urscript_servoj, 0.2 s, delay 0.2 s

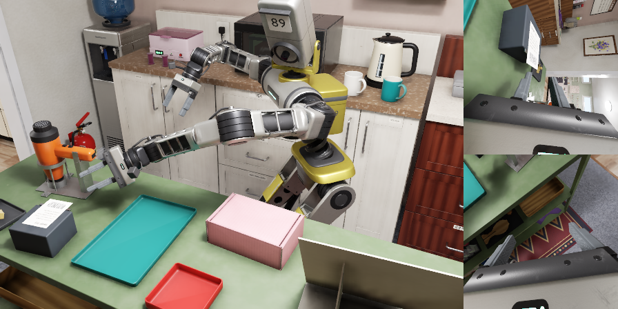R joints 93 69 -76 132 -102 72 41, 429 -195 156, 56 26 -79, 42 -91 0, 108. L joints 106 24 -129 79 21 -48 2, 718 187 124, 95 12 -29, 31 -32 90, 36. Torso joints 315. Base. Camera 533 1242 770, -19 -85 -50, -97 23 -2
servoj([1.6180, 1.2083, -1.3259, 2.3091, -1.7868, 1.2587, 0.7172]) # right
rq_move(4) # right
servoj([1.8446, 0.4204, -2.2541, 1.3744, 0.3668, -0.8371, 0.0290]) # left
rq_move(171) # left
set_torso([0.315])
set_base([0.000, 0.000, 0.0000])

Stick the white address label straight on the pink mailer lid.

servoj([1.6163, 1.2085, -1.3272, 2.3097, -1.7892, 1.2572, 0.7178]) # right
servoj([1.6190, 0.4121, -2.0805, 1.1860, 0.1520, -0.8211, 0.3124]) # left
set_base([0.000, 0.000, 0.0004])
